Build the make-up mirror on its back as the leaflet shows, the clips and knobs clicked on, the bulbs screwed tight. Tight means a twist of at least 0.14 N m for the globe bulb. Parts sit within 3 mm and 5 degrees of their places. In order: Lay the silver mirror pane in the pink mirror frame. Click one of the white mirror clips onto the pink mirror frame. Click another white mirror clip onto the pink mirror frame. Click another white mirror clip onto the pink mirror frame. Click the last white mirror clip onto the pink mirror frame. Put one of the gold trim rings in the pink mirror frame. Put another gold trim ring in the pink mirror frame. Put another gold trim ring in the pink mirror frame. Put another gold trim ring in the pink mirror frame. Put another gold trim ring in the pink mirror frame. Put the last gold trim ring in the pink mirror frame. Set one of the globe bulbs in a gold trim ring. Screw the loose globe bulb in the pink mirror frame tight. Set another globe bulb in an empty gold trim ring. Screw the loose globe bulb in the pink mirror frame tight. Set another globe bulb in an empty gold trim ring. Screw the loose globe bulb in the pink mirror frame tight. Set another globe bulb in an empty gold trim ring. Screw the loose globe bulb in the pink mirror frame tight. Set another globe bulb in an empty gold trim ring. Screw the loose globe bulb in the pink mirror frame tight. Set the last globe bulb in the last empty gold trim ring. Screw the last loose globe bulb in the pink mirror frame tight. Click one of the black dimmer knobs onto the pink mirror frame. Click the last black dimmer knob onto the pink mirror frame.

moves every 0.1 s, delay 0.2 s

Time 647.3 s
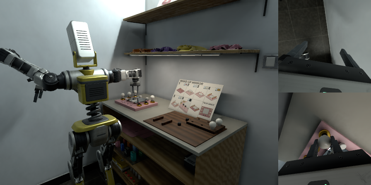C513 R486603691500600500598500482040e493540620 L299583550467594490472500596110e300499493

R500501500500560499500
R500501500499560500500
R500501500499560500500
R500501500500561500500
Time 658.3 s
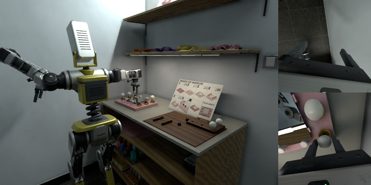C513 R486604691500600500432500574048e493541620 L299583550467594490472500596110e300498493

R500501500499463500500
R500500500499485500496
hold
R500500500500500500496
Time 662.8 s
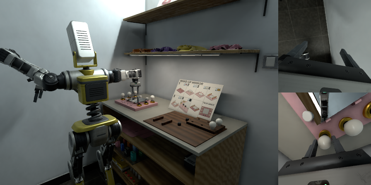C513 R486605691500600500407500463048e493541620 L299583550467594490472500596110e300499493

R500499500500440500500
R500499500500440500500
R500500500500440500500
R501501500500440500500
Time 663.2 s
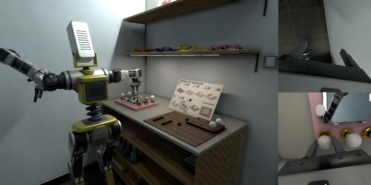C513 R486604691500600500443500418048e493540620 L299583550467594490472500596110e300499493

R501501500500440500500
R500500500500440500500
R500499500500440500500
R500500500500443500500
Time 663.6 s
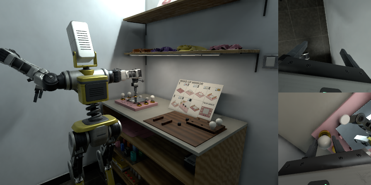C513 R486604691500600500529500404048e493541620 L299583550467594490472500596110e300499493

R500500500500462500500
R500500500500482500494
R500500500500494500500
R500500500500499500494
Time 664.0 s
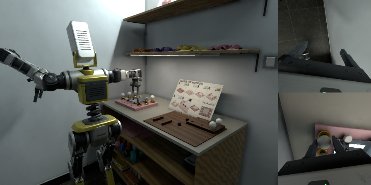C513 R486604691500600500587500451048e493541620 L299583550467594490472500596110e300499493

hold
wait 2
R500501500500501500494
R500501500500507500500
R500501500500527500500
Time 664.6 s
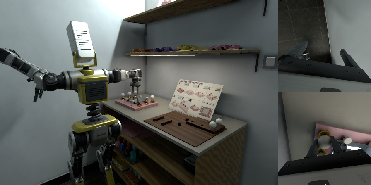C513 R486604691500600500590500456040e493541620 L299583550467594490472500596110e300499493

R500501500500548500500
R500501500500558500500
R500501500500560500500e500497501
R500501500500560500500
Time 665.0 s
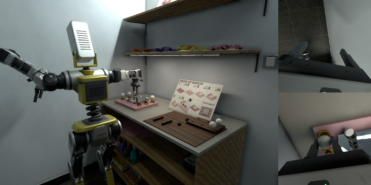C513 R486604691500600500558500418040e493541620 L299583550467594490472500596110e300499493

R500501500500560500500
R500501500500560500500
R500501500500561500500
R501501500500562500500
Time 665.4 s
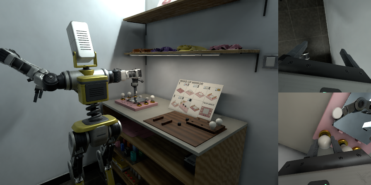C513 R486604691500600500473500404041e493540620 L299583550467594490472500596110e300499493

R501501500500559500504
R501501500500538500500
R500500501500515500500
hold
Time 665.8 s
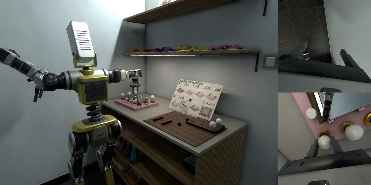C513 R486605691500600500411500454040e493541620 L299583550467594490472500596110e300499493

hold
R500500500500502500504
hold
hold
R500500500500502500514
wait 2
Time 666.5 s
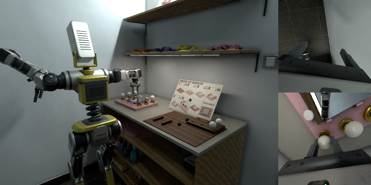C513 R486605691500600500409500458040e493541620 L299583550467594490472500596110e300499493

hold
hold
hold
R500494500
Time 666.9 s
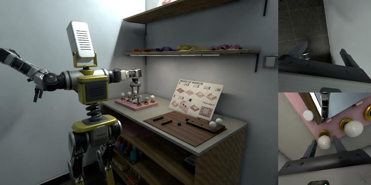C513 R486605691500600500408500460054e493541620 L299583550467594490472500596110e300499493

R500487500500499500503
R499477499500495500500
R496470497500489500500
R492473494500479500500
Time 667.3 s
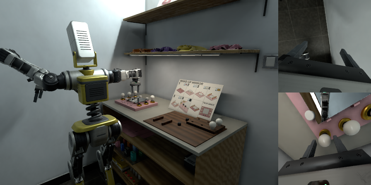C513 R486601691500600500409500459057e493540620 L299583550467594490472500596110e300499493

R490481492500470500500
R488490490500463500500
R486496489500458500500
R486499489499457500500e506497495
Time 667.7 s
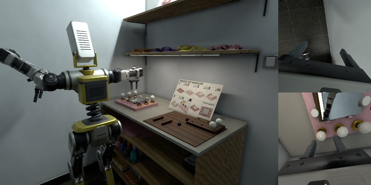C513 R482590688500600500429500429057e496537618 L299583550467594490472500596110e300499493

R486499489499457500500
R486499489500457500500
R486500488500457500500
R486500489499458500500
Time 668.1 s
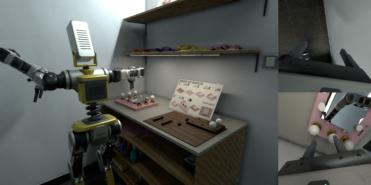C513 R476590683500600500486500401057e499536615 L299583550467594490472500596110e300498493

R488501490499462500500
R491503492500471501500
R493506495500480501500
R496506498500490500500
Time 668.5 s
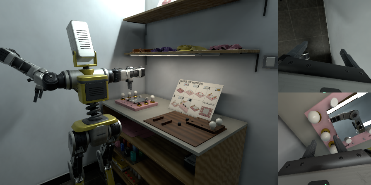C513 R471590679500600500544500410057e501537614 L299583550467594490472500596110e300498493

R499506499500497500500
hold
R500501500
hold
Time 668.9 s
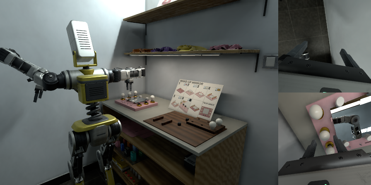C513 R469592678500600500556500417057e502537613 L299583550467594490472500596110e300498493

hold
R500506500
R499513500
R499520500
R500523500
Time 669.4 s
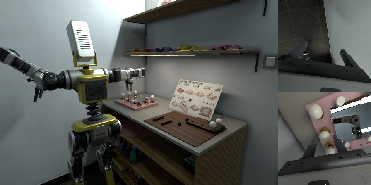C513 R469594678500600500556500417057e502537613 L299583550467594490472500596110e300498493

R500521500
R500516500
R500509500
hold
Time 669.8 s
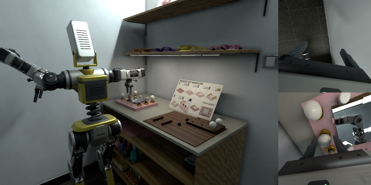C513 R469603678500600500556500417057e501539614 L299583550467594490472500596110e300498493

hold
R500499500500500500494
hold
hold
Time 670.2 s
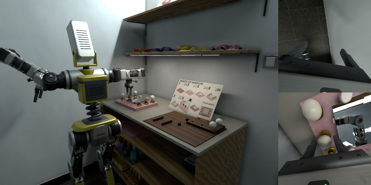C513 R469605678500600500556500417057e501539614 L299583550467594490472500596110e300498493

R500500500500500500494
hold
R500500500500500500494
hold
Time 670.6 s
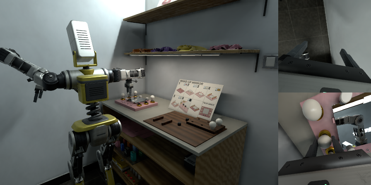C513 R469604678500600500556500417045e501539614 L299583550467594490472500596110e300498493

R500500501500500500494
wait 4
R500501501500525500500
R500501501500549500500
R500501500500561500500
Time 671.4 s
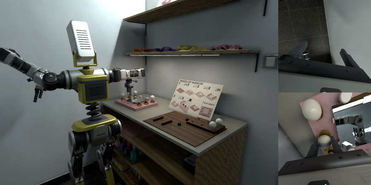C513 R469604677500600500555500417039e501539614 L299583550467594490472500596110e300498493

R499501500500563500500
R500501500500563499500
R501500500500559499504
R501500500500538500500
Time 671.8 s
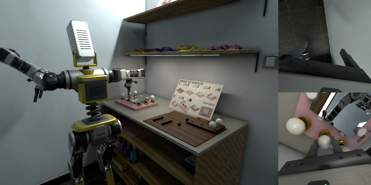C513 R469605678500600500481500402041e501540614 L299583550467594490472500596110e300498493

hold
R500500500500505500500
R500500500500502500504
hold
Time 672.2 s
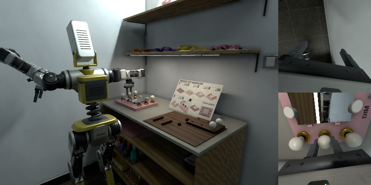C513 R469605678500600500433500426040e501540614 L299583550467594490472500596110e300498493

hold
R500500500500502500514
hold
R500500500500501500500
hold
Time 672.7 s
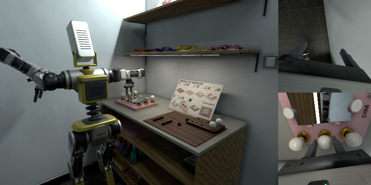C513 R469605678500600500432500427054e501540614 L299583550467594490472500596110e300498493

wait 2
R500498500500498500500
R500495500500496500500
R500491500500492500500
R500487500500489500500
R500483500500486500500
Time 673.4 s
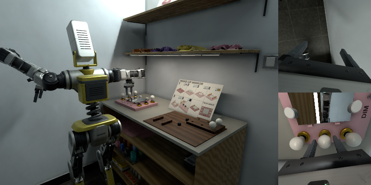C513 R469604678500600500433500425054e501540614 L299583550467594490472500596110e300498493

R500481500500484500500
R500481500500483500500
R500481500500483500500
R499483500500485500500
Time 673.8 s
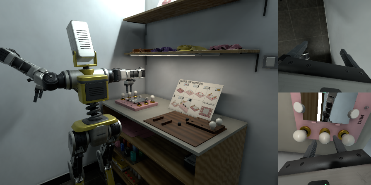C513 R469597678500600500450500413054e502539613 L299583550467594490472500596110e300498493

R500486500500488500500
R500490500500491500500
R500493500500494500500
hold
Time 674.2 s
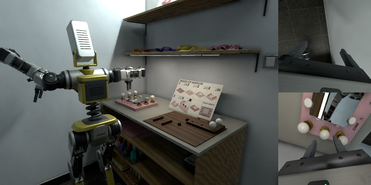C513 R469589678500600500471500404054e502538613 L299583550467594490472500596110e300498493

hold
hold
B500500502
B500500506
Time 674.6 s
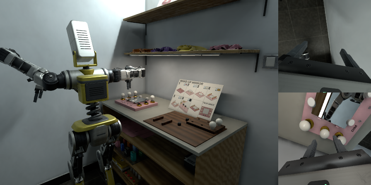C513 R469588678500600500476500403054e502537613 L299583550467594490472500596110e300498493

B500500509
B499500506
B491500502
B476500499
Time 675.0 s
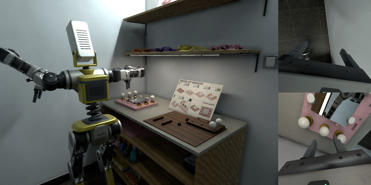C513 R466588679500600500477500403054e500537615 L298583547467594490470500595110e300498491

B461500500
B450500500
B445500501
B444500501
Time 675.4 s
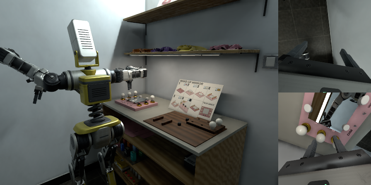C513 R473588669500600500477500403054e505537608 L305583538467594490470500595110e306498484

B449500501
B459500500
B473500500
B489500500
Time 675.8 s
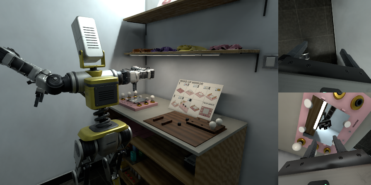C513 R488587651500600500478500403054e520537589 L320582519467594490470500595110e320498465

B499500495
B502500485
B501500473
L501499500 B500500462
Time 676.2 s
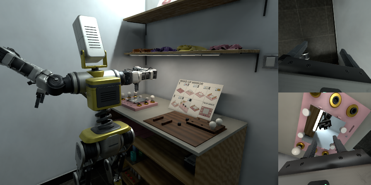C513 R492588647500600500477500403054e525537583 L323583517467594490471500596110e325498459

R502500500 B500500452
B500500444
L501500501 B499500436
B499500430
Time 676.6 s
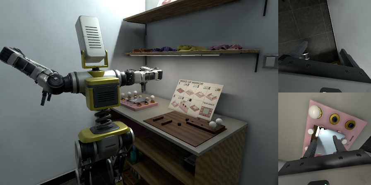C513 R512588639500600500465500406054e535537573 L328583531466594494483500598110e323498472

R501500499 B500500425
B500500423
B500500422
B500500422
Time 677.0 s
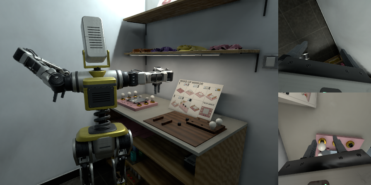C513 R544588620500600500445500416054e552537551 L341583554466594502504500600110e324498497

L500500500 B500500425
B500500430
B500500436
B500500443
